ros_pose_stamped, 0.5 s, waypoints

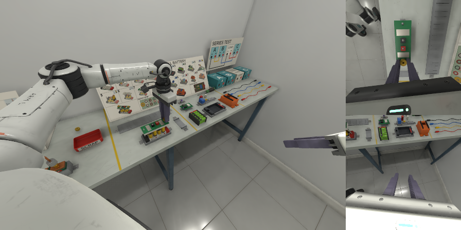R 557 -226 182, 45 36 -82, 63 -77 0, 36. L 539 287 104, 0 0 -100, 40 92 0, 23. Base. Head 27 40. Camera 146 39 514, 68 35 -64, 46 -89 0
right_pose: {position: {x: 0.5568, y: -0.2259, z: 0.1824}, orientation: {x: -0.898, y: -0.321, z: -0.284, w: 0.099}}
right_gripper: {position: 0.0357}
left_pose: {position: {x: 0.5395, y: 0.2870, z: 0.1036}, orientation: {x: -0.204, y: -0.979, z: -0.001, w: 0.001}}
left_gripper: {position: 0.0233}
base: {forward: 0.0000, left: 0.0000, turn_left: 0.000}
head: {pan: 0.473, tilt: 0.696}

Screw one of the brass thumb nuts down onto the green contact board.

right_pose: {position: {x: 0.5569, y: -0.2256, z: 0.1826}, orientation: {x: -0.898, y: -0.321, z: -0.284, w: 0.099}}
left_pose: {position: {x: 0.5399, y: 0.2861, z: 0.1036}, orientation: {x: -0.204, y: -0.979, z: -0.001, w: 0.001}}
left_gripper: {position: 0.0383}
base: {forward: 0.0001, left: 0.0000, turn_left: 0.000}
head: {pan: 0.471, tilt: 0.697}
